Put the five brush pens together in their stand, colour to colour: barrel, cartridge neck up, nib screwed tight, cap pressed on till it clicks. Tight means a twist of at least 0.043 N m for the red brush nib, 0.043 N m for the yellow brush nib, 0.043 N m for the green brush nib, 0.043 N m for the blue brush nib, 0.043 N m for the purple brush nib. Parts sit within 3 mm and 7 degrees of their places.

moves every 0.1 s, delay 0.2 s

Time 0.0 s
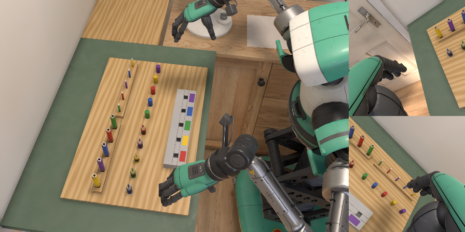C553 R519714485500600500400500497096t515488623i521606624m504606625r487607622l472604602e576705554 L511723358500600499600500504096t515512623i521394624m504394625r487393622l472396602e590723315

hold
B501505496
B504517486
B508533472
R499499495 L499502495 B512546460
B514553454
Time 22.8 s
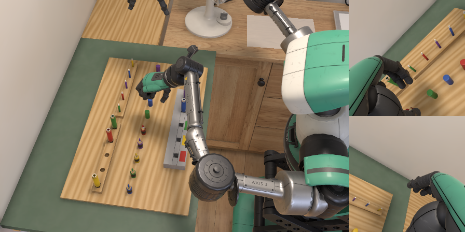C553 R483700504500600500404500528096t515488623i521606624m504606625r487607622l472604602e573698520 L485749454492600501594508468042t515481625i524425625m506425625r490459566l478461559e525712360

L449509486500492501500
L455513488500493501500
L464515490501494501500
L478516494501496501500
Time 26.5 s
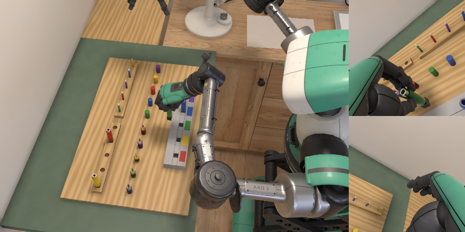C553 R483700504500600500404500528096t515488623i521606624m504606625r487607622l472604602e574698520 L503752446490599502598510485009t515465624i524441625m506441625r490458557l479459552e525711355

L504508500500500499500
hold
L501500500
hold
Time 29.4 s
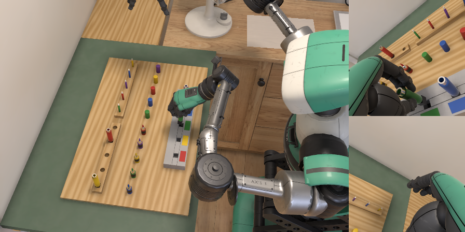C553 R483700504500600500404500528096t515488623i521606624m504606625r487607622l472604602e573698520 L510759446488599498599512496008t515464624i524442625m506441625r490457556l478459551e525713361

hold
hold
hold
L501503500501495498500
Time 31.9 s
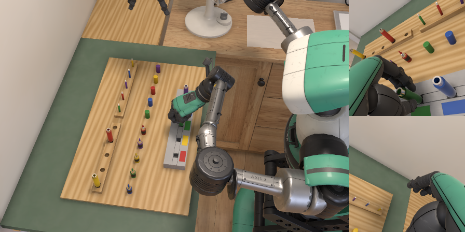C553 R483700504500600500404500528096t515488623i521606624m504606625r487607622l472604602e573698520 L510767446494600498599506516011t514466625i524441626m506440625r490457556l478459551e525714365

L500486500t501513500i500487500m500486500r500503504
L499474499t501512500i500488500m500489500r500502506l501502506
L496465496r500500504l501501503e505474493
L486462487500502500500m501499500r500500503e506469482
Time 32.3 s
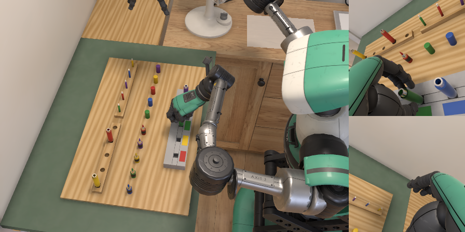C553 R483700504500600500404500528096t515488623i521606624m504606625r487607622l472604602e573698520 L510765446494600498599506516027t514474625i524432626m506431625r490459559l478460553e526713365

L474463477500504500500r500500502l500500502e505475469
L465471468501505500500r500500502
L460477464501505500500r500500502
L458483463501506501500r500500502l501500502
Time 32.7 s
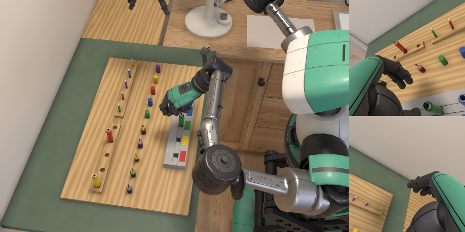C553 R483700504500600500404500528096t515488623i521606624m504606625r487607622l472604602e573698520 L505750441494600498599507513041t515481625i524425626m506425625r490460563l478461556e528703358

L458488462500506501500
L458493461500506501500
L457495461500506501500r500500501
L456499461500506501500
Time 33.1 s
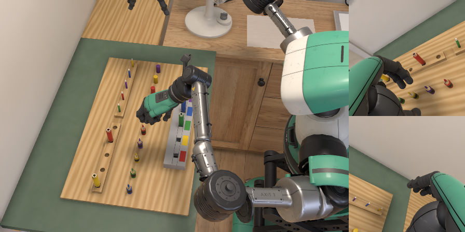C553 R483700504500600500404500528096t515488623i521606624m504606625r487607622l472604602e573699520 L488743426493600500600507505041t515481625i524425626m507425625r490460565l479461559e529704342

L456501461500506501500
L457504461501505501500
L457507462501505501500e506510481
L458512462500506502500e504510486
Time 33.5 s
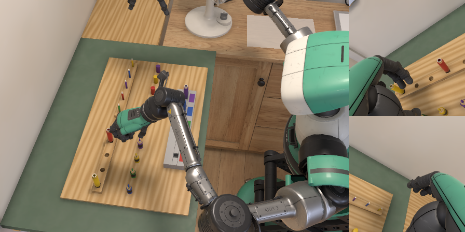C553 R483700504500600500404500528096t515488623i521606624m504606625r487607622l472604602e573699520 L469742411493600500600507496041t515481625i524425626m507425625r490460566l479461559e531709330

L460517464500506502500e503513488
L467525470500504501500e502515491
L475530478500503501500e501513494
L486525488e501510496
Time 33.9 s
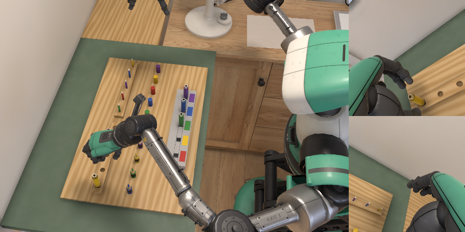C553 R483700504500600500404500528096t515488623i521606624m504606625r487607622l472604602e573698520 L452746395492600501599508488041t515481625i524425626m507425625r490460566l479461559e532713324

L495518495
L500508500
L501503500
hold
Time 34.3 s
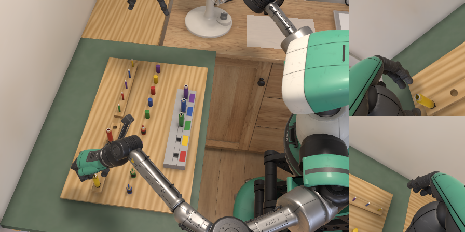C553 R483700504500600500404500528096t515488623i521606624m504606625r487607622l472604602e573698520 L445757389491600501599509485041t515481625i524425626m507425625r490460566l479461559e532718323

hold
L499505502500501500500t500494500i500506500m500505500
L499511503
L499516502i500506500m500505500
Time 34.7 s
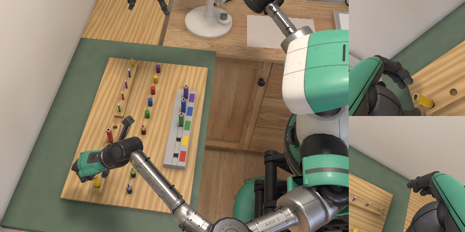C553 R483700504500600500404500528096t515488623i521606624m504606625r487607622l472604602e574698520 L445758389491600501599509485041t515481625i524425626m507425625r490460566l479461559e533718322

L500516501t500495500i500506500m500505500
L500513500t500495500i500506500m500505500
L500509500500500501500t500495500i500506500m500505500
Lt500495500i500507500m500505500
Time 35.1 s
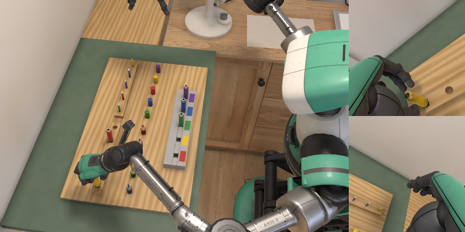C553 R483700504500600500404500528096t515488623i521606624m504606625r487607622l472604602e574698520 L445764390491600501598509484027t515474625i524433626m507432625r490460566l479461559e532721323

L501502500t500495500i500507500m500505500
Lt500495499i500507499m500505500
Lt500495499i500507499m500505500
Lt499500500i500502500m500505500
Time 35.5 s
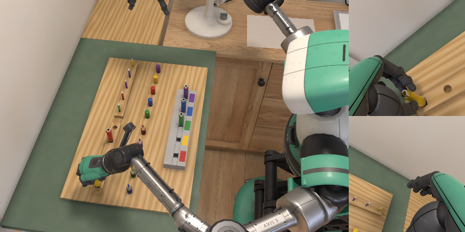C553 R483700504500600500404500528096t515488623i521606624m504606625r487607622l472604602e574698520 L445766390491600501598510484014t515468625i524441626m507438625r490460566l479461559e532722322

L500499500t500499500i499501500m500501500
L500494500t500494498i499503499m499502499r500500499
L501488500t501487496i498505498m499503498r500500497l500500497
L504480502t501489497i499505498
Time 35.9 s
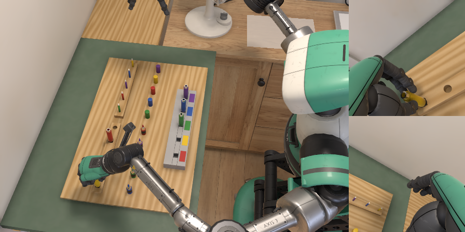C553 R483700504500600500404500528096t515488623i521606624m504606625r487607622l472604602e574698520 L445766390491600501598509484011t515469625i524444626m507441626r490460566l479461559e532722322

L509476506t501490497i499506498m500505498r500500497l501500497
L521475514r500500497l501499498e502487498
L532479521m500506498l501499498e503487497
L540483526500500499500i499504499r500500497l500500498e502489499
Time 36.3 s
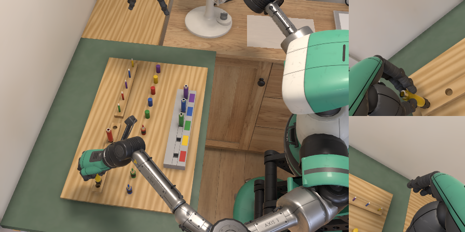C553 R483700504500600500404500528096t515488623i521606624m504606625r487607622l472604602e573698520 L447758392490600501598510484008t515465624i524445625m506441625r490460563l479461556e532719322

L543486528t501490497m500507497r500500497l500500498e501491501
L545492529t501488497i498505498l500500498e500491503
L546495530t501487496i498506497m500508496r500499497l500499498
L546497530l500499498
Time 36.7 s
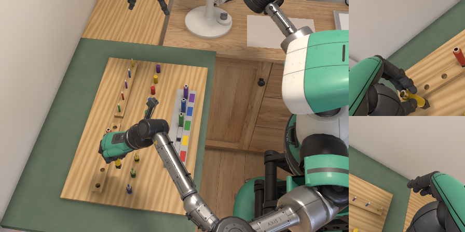C553 R483700504500600500404500528096t515488623i521606624m504606625r487607622l472604602e573698520 L463751402491600501598510485008t516465624i524446626m506441625r490460559l479460554e533715322

L546498530t501486496i499506498
L545500530r500499499l500499499
L545502531
L545504530e493491523
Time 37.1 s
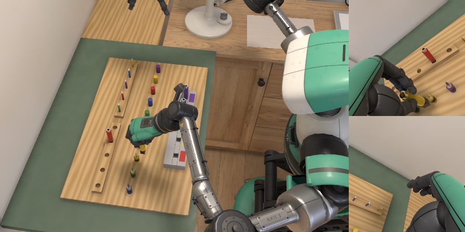C553 R483700504500600500404500528096t515488623i521606624m504606625r487607622l472604602e573698520 L482750414490600502598510485007t516465624i524446625m506441625r490459557l478459551e532712325

L544507529t500486495m499509496r499499499
L539510525499499499500
L532513521
L520514513
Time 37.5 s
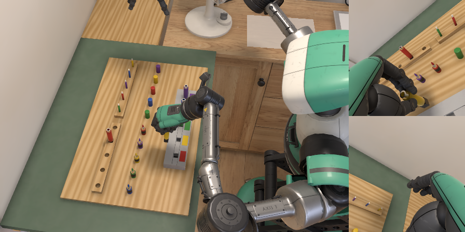C553 R483700504500600500404500528096t515488623i521606624m504606625r487607622l472604602e573698520 L500753426491600502598510485007t515465624i524446625m506441625r490458556l478458551e530710333

L510512506t500491497i499503499m500507497
L503507501
hold
hold
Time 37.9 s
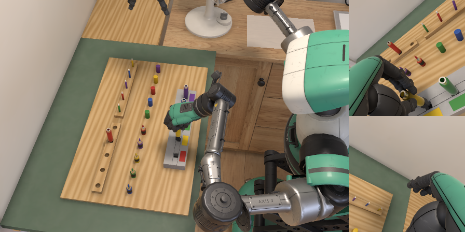C553 R483700504500600500404500528096t515488623i521606624m504606625r487607622l472604602e573698520 L508758430491600501599509485007t515465624i524446625m506441625r489458556l478458551e527711340

hold
L500500501500500499500
L500501501
L500502501
L500503500
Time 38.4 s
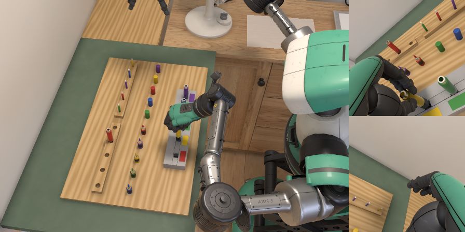C553 R483700504500600500404500528096t515488623i521606624m504606625r487607622l472604602e573698520 L508758431492600501599508485007t515465624i524446625m506441625r489458556l478458551e527711340

L500506500
L500508500
L500509500
L501508500
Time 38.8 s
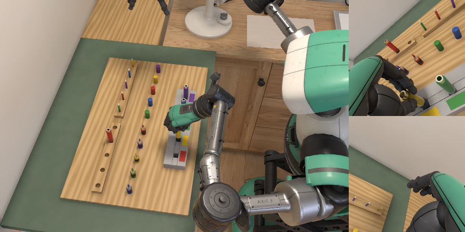C553 R483700504500600500404500528096t515488623i521606624m504606625r487607622l472604602e573698520 L507760431492600501599508485007t515465624i524446625m506441625r489458556l478458551e527712340

L501507500
L500504500
L500502500
hold
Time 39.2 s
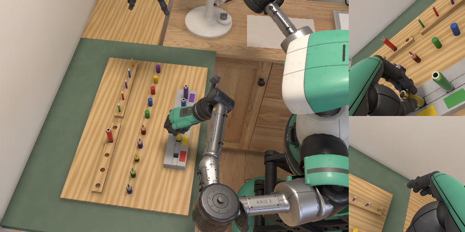C553 R483700504500600500404500528096t515488623i521606624m504606625r487607622l472604602e573698520 L508763431492600501599508485007t515465624i524446625m506441625r489458556l478458551e527714341

Lt499491497
hold
Lt499493498i499502499m500505498
Lt500497500i500501500m500502500
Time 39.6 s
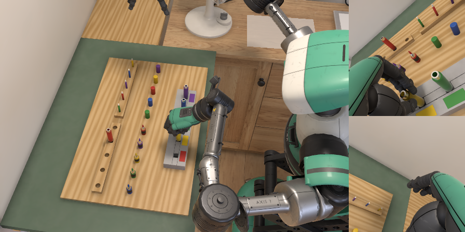C553 R483700504500600500404500528096t515488623i521606624m504606625r487607622l472604602e573698520 L508764431492600501599508485007t515465624i524446625m506441625r489458556l478458551e527714341

L500500500t501500500i500499500m500499500
Lt501501500i500498500m500499500
Lt500502500i500498500m500498500
Lt500502500i500497500m500498500
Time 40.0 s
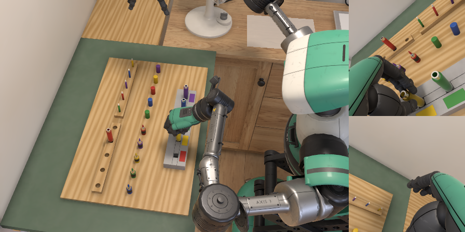C553 R483700504500600500404500528096t515488623i521606624m504606625r487607622l472604602e573698520 L508764431492600501599508485009t515467625i524446625m506440626r489458556l478458551e527714341

Lt500505500i500493500m500494500r500501501l500501501
L501495500t500510500i500485500m500489500r501503503l500500503
L501489500t500513500i500483500m500487500r500502506l500501503
L500481500t500510500m500491500l501502506e502489500
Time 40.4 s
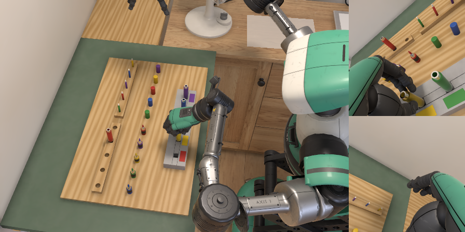C553 R483700504500600500404500528096t515488623i521606624m504606625r487607622l472604602e573698520 L508764431492600501599508485017t515470625i524441625m506436626r490458557l478459551e527714341

L497475499r500500503e503486500
L487475499500498500500r500500502l500500503
L475478499r500500502l500500502
L462484500500497500500r500500502
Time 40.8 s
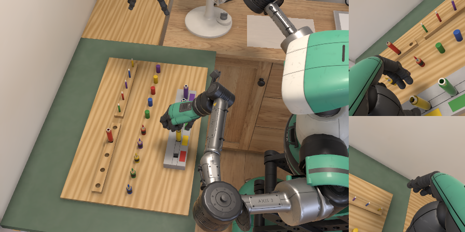C553 R483700504500600500404500528096t515488623i521606624m504606625r487607622l472604602e573698520 L507756431492600501599508486042t515481625i524426625m506425626r490460562l479461557e527710340

L453488500500496500500r500500502
L449493500500495500500r500500502l501500501e498500510
L448496500500495501500e498500511
L447499500501495501500e497502515
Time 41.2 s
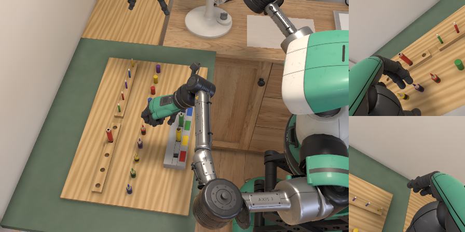C553 R483700504500600500404500528096t515488623i521606624m504606625r487607622l472604602e573698520 L490750431493600500599507491042t515482625i524425625m506425626r490460565l478461559e527709342

L447502500501496501500e497504516
L448505499501496501500
L450509499500496501500
L456513500500496502500
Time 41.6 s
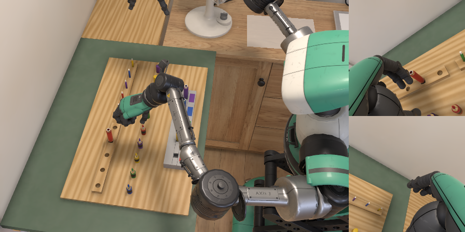C553 R483700504500600500404500528096t515488623i521606624m504606625r487607622l472604602e573698520 L469750431493600500600507497042t515482625i524425625m506425626r490460566l479461559e526710348

L465516500500497502500
L480516500
L492513500501499501500
L498508500
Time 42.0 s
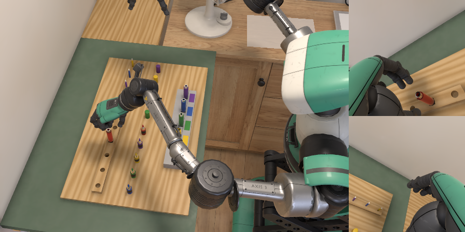C553 R483700504500600500404500529096t515488623i521606624m504606625r487607622l472604602e573698520 L452755431492600499600508502042t515482625i524425625m506425626r490460566l479461559e525714356

hold
hold
hold
hold
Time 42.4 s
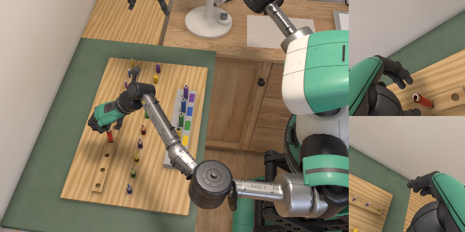C553 R483700504500600500404500528096t515488623i521606624m504606625r487607622l472604602e573698520 L451758431491600500600509502042t515482625i524425625m506425626r490460566l479461559e525716357

L500505500499500501500t500497500i500503500m501504500
L499512501t500494500i500505500m501506500
L500516501e500503500
L500516501t500495500i500505500m500506500
L500512500t500495500i500505500m500506500
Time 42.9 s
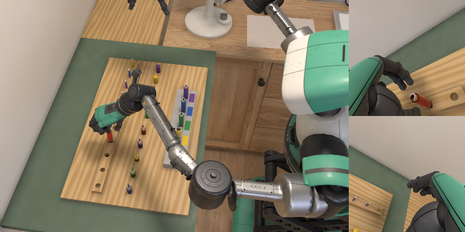C553 R483700504500600500404500528096t515488623i521606624m504606625r487607622l472604602e573698520 L451761431491600499600509502035t515478625i524429625m507429626r490460566l479461559e524717358

L500510500t500495500i500505500m500506500
Lt500495500i500505500m500506500
Lt500495500i500505500m500506500
Lt500495500i500505500m500506500
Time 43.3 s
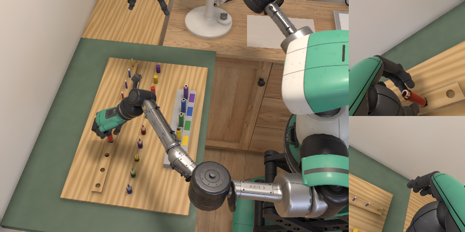C553 R483700504500600500404500528096t515488623i521606624m504606625r487607622l472604602e573698520 L451766432491600499600509502023t515473625i524435625m507436626r490460566l479461559e524719358

Lt500495500i500505500m500506500
Lt500495500i500505500m500506500
Lt499499500i500505500m500501499
L501494500i500506500
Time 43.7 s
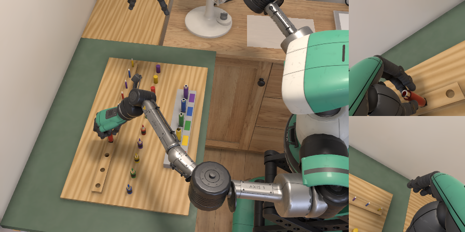C553 R483700504500600500404500528096t515488623i521606624m504606625r487607622l472604602e573698520 L451766432491600499600509502012t516468625i524440625m507442626r490460566l479461559e524719358

L502486499t500492498i499502499m499505498
L506475498500501500500t501486496i498503498m499508497r500500498l500500498
L513468496t501488496i499501498m499506498r500500497
L528467492t501488496i499504498l501500497
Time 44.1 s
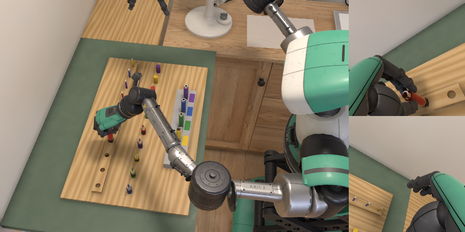C553 R483700504500600500404500528096t515488623i521606624m504606625r487607622l472604602e573698520 L451762431491600499600509502010t515468625i524443626m506444626r490460566l479461559e524718357

L541471488i499505498m500506497r500500497e505481471
L550479485t501488496i498507498m500507497r500500497l501499498
L555486484500499499500t501487496l500500498
L557493483t501485496i498508498m500508497r500500497l500500498
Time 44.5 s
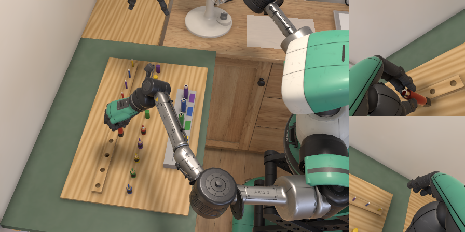C553 R483700504500600500404500528096t515488623i521606624m504606625r487607622l472604602e573698520 L463750428490599500599510502008t515466624i524442625m506444626r490460562l479461556e526712350

L557497483t501485495i499508497l500500498e508494473
L556503483r500499497l500499498e508495477
L555509484l500499498e507499480
L548517486e505504484
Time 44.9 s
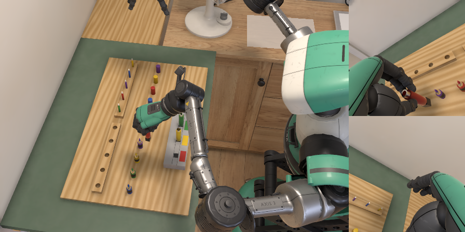C553 R483700504500600500404501528096t515488623i521606624m504606625r487607622l472604602e573698520 L486747421490599500599510502008t515466625i524443625m507444626r490460559l479460554e529709337

L538522489e503506489
L523522494r500499499l500499498
L510518497t501487496i498506498m499507497
L502510499t501489497i498505499m499506498
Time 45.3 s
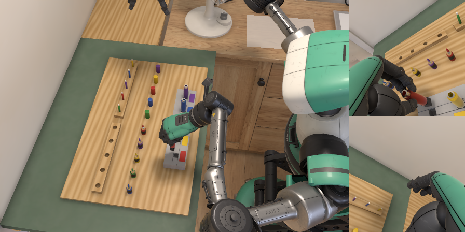C553 R483700504500600500404500528096t515488623i521606624m504606625r487607622l472604602e574698520 L504754415490599500599510502008t515466624i524443625m507444626r490459557l478459552e531709329

Lr500499499
L501500500500500499500i499506498m500506497
Lr499498499
hold
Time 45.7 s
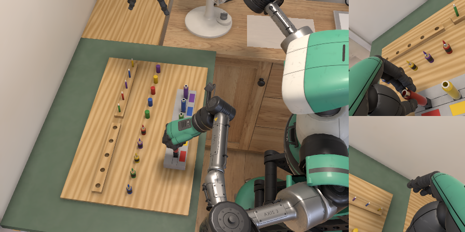C553 R483700504500600500404500528096t515488623i521606624m504606625r487607622l472604602e573698520 L505758415491600500600509502008t515466625i524442626m506444626r490458556l478458551e531711329

L500500501499499500500
L500500501498497500500
L500500500497494500500
L500500500496493500500
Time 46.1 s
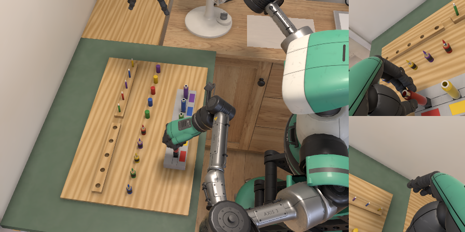C553 R483700504500600500404500528096t515488623i521606624m504606625r487607622l472604602e573698520 L505758415491600499600509503008t515466625i524443625m507444626r490457556l478458550e531711329

L500500500496493500500
L499502500
L500504500
L500506500
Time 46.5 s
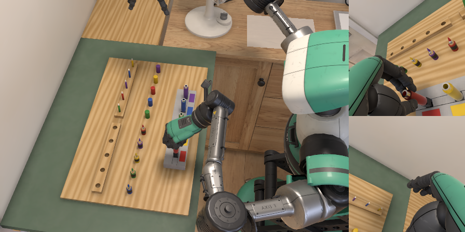C553 R483700504500600500404500528096t515488623i521606624m504606625r487607622l472604602e573698520 L505758415492599494599509512008t515466625i524443625m507444626r489457556l478458550e529710334

L500508500
L500509500
L501508500
L500506500
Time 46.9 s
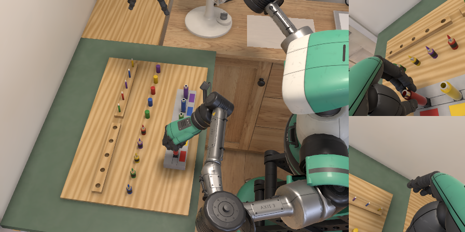C553 R483700504500600500404500528096t515488623i521606624m504606625r487607622l472604602e573698520 L505761415492599494599509512008t515466625i524443625m507444626r489457556l478458550e529711335

L500504500
L500502500
hold
hold
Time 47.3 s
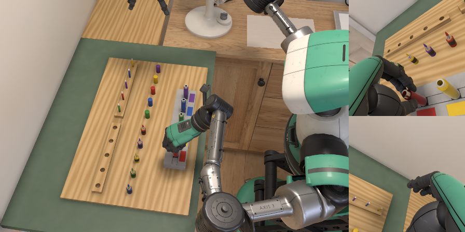C553 R483700504500600500404500528096t515488623i521606624m504606625r487607622l472604602e573698520 L505763415492599494599509512008t515466625i524443625m507444626r489457556l478458550e528713335

hold
Ri499500500m500493500r500499500
Ri497500500m500467494r500480501l501492504 Lm499505498
Ri495500500m501444473r501448487l503463506
Ri495500500m502448456r502437457l507439486
Rm501470460r502456447l507444457
